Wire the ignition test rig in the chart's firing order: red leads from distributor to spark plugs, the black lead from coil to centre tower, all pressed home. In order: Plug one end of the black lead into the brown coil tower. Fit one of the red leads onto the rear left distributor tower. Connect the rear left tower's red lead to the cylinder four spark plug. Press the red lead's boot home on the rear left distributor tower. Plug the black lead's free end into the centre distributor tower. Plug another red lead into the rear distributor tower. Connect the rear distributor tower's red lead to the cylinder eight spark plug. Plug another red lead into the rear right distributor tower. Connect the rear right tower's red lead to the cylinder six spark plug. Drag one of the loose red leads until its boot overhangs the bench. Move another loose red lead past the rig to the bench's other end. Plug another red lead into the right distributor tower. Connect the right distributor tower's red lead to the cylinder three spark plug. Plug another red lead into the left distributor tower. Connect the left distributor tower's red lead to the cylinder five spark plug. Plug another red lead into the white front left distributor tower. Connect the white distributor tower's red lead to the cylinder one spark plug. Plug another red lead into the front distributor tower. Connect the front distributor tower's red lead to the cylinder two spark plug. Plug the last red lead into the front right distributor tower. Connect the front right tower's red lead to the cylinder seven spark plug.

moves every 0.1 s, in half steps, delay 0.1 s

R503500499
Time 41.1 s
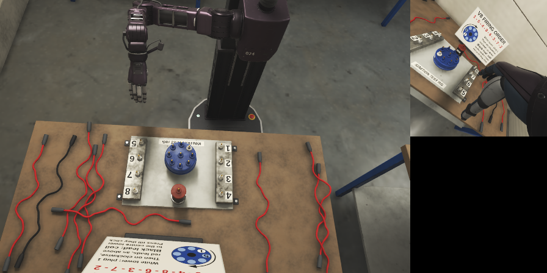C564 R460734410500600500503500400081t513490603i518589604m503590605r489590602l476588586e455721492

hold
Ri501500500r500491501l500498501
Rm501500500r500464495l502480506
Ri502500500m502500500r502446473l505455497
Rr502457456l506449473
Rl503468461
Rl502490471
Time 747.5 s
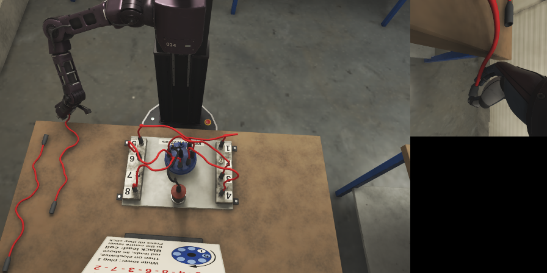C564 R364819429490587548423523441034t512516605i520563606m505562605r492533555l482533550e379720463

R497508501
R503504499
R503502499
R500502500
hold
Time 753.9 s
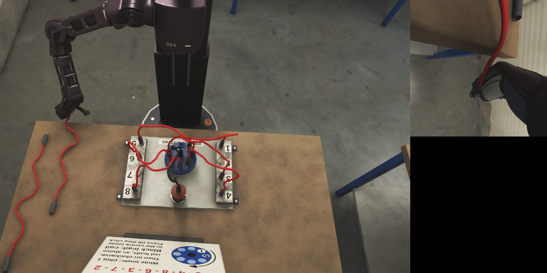C564 R363819430495588548422527443010t512528606i519550607m502551609r492533555l482533550e378717463

R500430504468502488500
R498426504465504486500
R499428502465504486500
R499434502466502487500
R498436504467502490500
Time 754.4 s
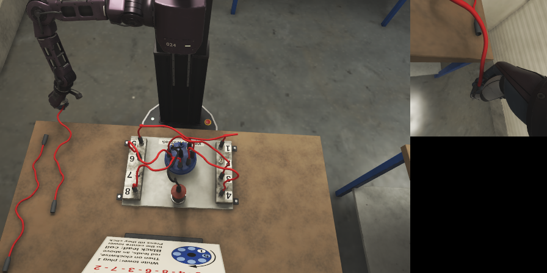C564 R363804430504597524423519439010t512528606i519550607m502551609r492533555l482533550e374695461

R494428504475502493500
R487414499
R475406491499500502500e517412497
R463404485508500506500e522414495
R451408482514500508500e528418477
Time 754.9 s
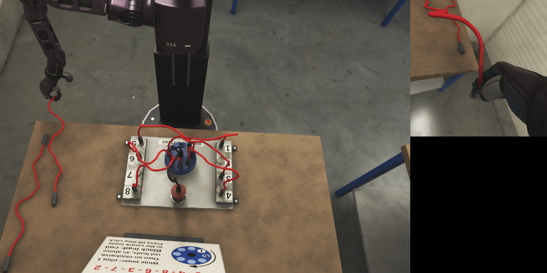C564 R360785430509599508424512437010t512528606i519550607m502551609r492533555l482533550e376674458

R444414479517498512500e533428451
R438418476518498515500e538438431
R441426475518498515500
R462452483511498509500
hold
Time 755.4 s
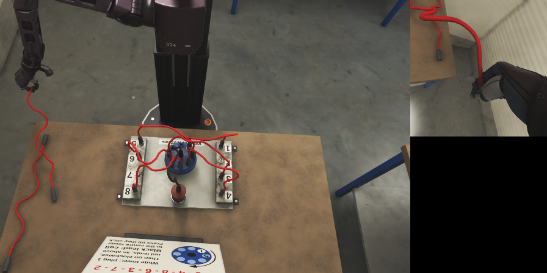C564 R345764425499598521423513438010t512528606i519550607m502551609r492533555l482533550e385656447

R497496501501500503500
hold
hold
hold
hold
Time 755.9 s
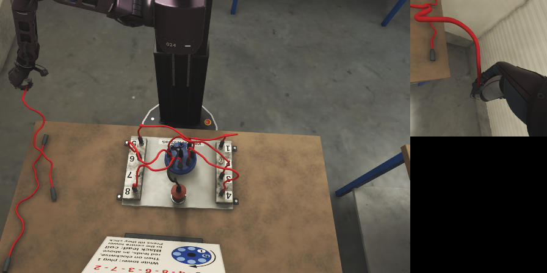C564 R343761424496597524423512437010t512528606i519550607m502551609r492533555l482533550e386655444

hold
hold
hold
hold
B499505502
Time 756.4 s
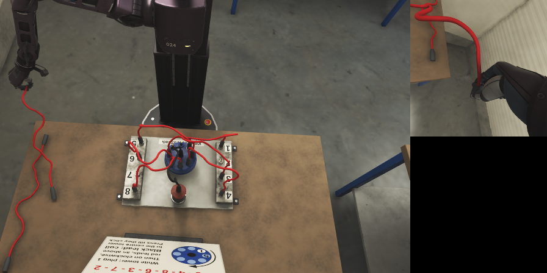C564 R343761424496597524423512437010t512528606i519550607m502551609r492533555l482533550e386655444

B498514504
B498523507
B497532510
B495539513
R504498500 B494547515
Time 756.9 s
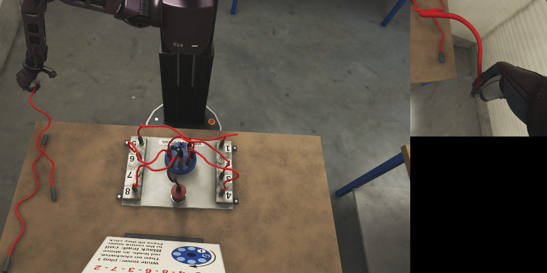C564 R356761422496597524424512436010t512528606i519550607m502551609r492533555l482533550e401654442

B494553516
B493559518
B492563520
B492567521
B491570522
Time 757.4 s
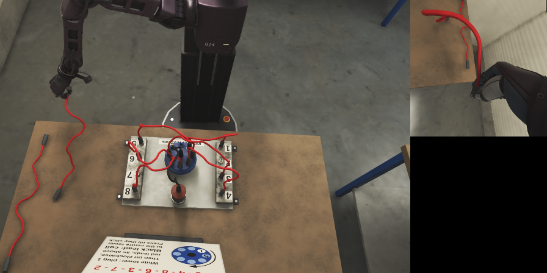C564 R386761417494597523428512431010t512528606i519550607m502551609r492533555l482533550e427655440

B491572523
B491571523
B492570522
B491569522
B492565520
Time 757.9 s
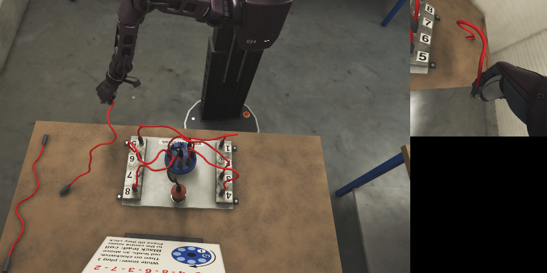C564 R433761413492597523435512425010t512528606i519550607m502551609r492533555l482533550e476655440

B492562519
B493556518
B494550516
B495544514
B496536511
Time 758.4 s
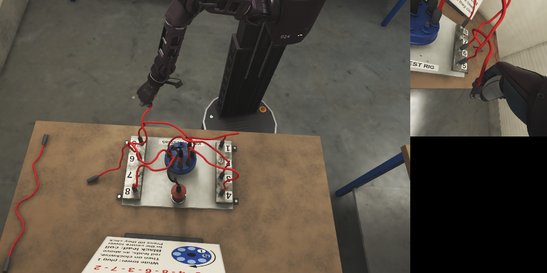C564 R466761413491597522440512421010t512528606i519550607m502551609r492533555l482533550e503655442

B497528509
B498519506
B499510503
hold
hold
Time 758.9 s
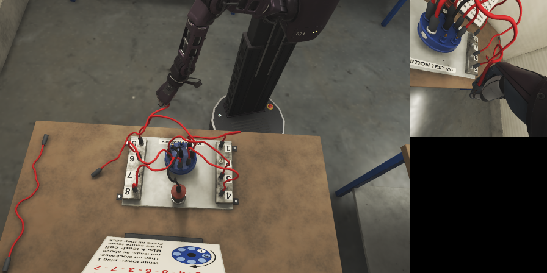C564 R481761413490597522442512420009t512529606i519550607m502551609r492533555l482533550e517655443

hold
hold
hold
hold
Rt498508497i499493498
